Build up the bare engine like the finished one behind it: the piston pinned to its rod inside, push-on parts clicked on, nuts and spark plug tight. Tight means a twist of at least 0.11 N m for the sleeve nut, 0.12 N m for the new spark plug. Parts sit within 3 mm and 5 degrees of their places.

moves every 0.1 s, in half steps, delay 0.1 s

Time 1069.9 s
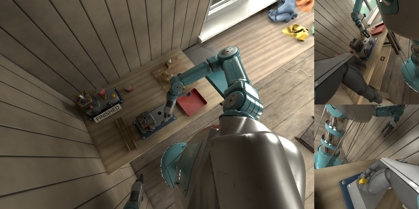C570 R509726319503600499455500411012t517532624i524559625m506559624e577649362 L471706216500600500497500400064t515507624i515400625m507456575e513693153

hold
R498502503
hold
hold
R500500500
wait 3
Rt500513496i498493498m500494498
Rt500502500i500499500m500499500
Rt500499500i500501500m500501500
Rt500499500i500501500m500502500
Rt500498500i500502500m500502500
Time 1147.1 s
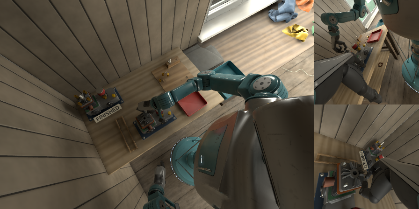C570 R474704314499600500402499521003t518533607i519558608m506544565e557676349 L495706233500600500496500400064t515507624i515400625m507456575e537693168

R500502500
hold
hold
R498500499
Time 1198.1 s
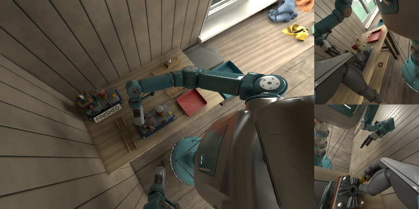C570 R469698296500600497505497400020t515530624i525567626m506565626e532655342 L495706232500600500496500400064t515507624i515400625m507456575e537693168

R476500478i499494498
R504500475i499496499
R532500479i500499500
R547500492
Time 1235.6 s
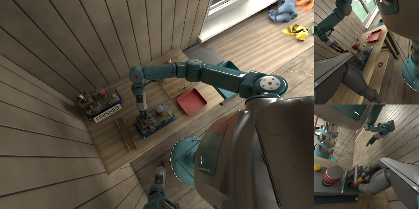C570 R471698315501600497505497400020t516531625i525567627m507564625e535652349 L495706232500600500496500400064t515507624i515400625m507456575e537693168

R520500478
R541500484
R550500499
R551500510
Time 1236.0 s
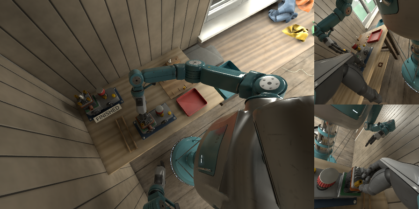C570 R473698311500600498505498400019t512529625i524563626m506563625e536654350 L495706232500600500496500400064t515507624i515400625m507456575e537693168

R535500517t505505499
R508500525
R478500524t500501500
R458500517t499499500
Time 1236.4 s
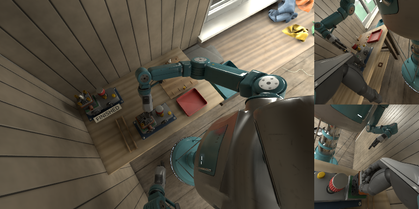C570 R479698314500600498505498400017t516531624i524563626m506563625e542656355 L495706232500600500496500400064t515507624i515400625m507456575e537693168

R448500502
R448502492m499494498
R464500481m499495498
R489500476i499496499m500499500
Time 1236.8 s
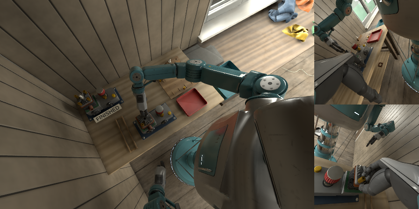C570 R472698315501600497506497400021t515530624i525567627m507565626e535653348 L496706232500600500496500400064t515507624i515400625m507456575e537693168

R519500477e514508514
R541500484
R551500500
R550502512t503502500
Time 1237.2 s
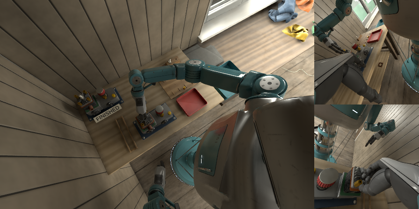C570 R473698311500600498505498400019t512529624i524563626m507563626e536654350 L495706232500600500496500400064t515507624i515400625m507456575e537693168

R536502519t508505500
R508498525
R478500524t501501500
R458500517
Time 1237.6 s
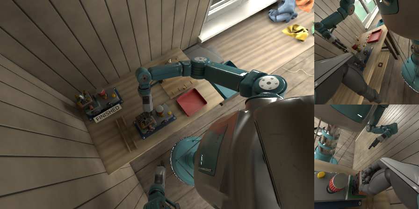C570 R479698314500600498505498400018t516530624i524563626m507563626e542656355 L496706232500600500496500400064t515507624i515400625m507456575e537693168

R449500500t499500500
R445500492m498494498
R464502481m499495498
R490500477i499496499m500499499
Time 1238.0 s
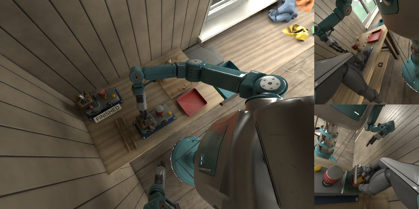C570 R472698315501600497506497400020t515530624i525567626m507565626e535652349 L496706232500600500496500400064t515507624i515400625m507456575e537693168

R522498476
R541500484
R550500499
R547500509i500501500
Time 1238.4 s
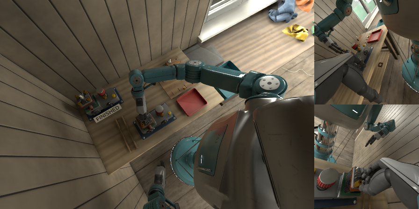C570 R473698311500600498505498400019t512528625i524563625m506563625e536654350 L495706232500600500496500400064t515507624i515400625m507456575e537693168

R517502511501500498500t507505499
R477502512504500501500
R469502506t501501500
hold
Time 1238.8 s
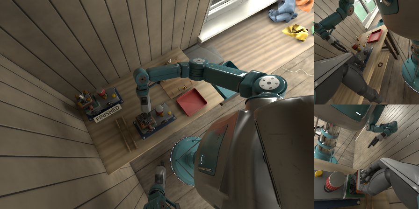C570 R476698313500600499505499400017t516531624i524564625m507563625e539655352 L496706233500600500496500400064t515507624i515400625m507456575e537693168

hold
Rt499500500
hold
Rt500505500i500495500m500496500
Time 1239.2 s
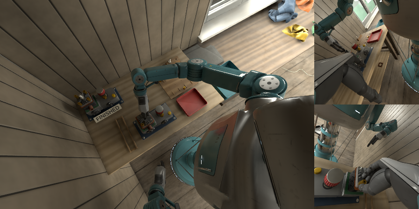C570 R474698313500600500505500400017t516531624i524564625m507563625e538655351 L495706233500600500496500400064t515507624i515400625m507456575e537693168

Rt500505500
Rt500505500i500495500m500496500
Rt500499500i500495500m500496500
Ri500495500m500501500
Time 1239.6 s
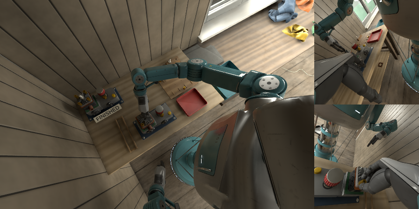C570 R474698314500600500505500400011t515533625i524559625m507559625e538655351 L495706233500600500496500400064t515507624i515400625m507456575e537693168

Ri500494500m500501500
Rt500507498i499498499m500498499
Rt501514496i498495497m499493498
hold
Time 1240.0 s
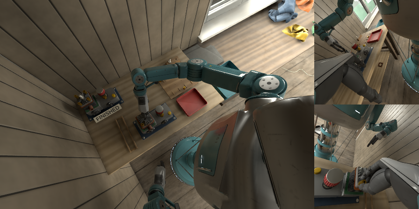C570 R474698313500600500505500400010t515532625i524555626m507559625e538655351 L495706232500600500496500400064t515507624i515400625m507456575e537693168

Rt501513496i499494497
R497500500500516500500t501514495i499492497m500493497
R497500500500544500500t501517494m500492496e532508528
R499498502500564500500t501518494i498491497
